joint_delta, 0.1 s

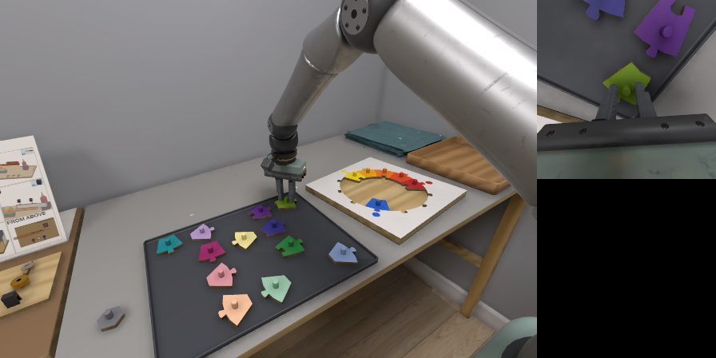R joints -5 49 -8 83 9 48 49, 645 -1 31, 0 0 -100, 82 57 0, 24. Torso joints 496. Base. Camera 95 323 437, 79 -39 -47, -47 -88 -7

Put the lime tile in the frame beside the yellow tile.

R501502500500500498499500
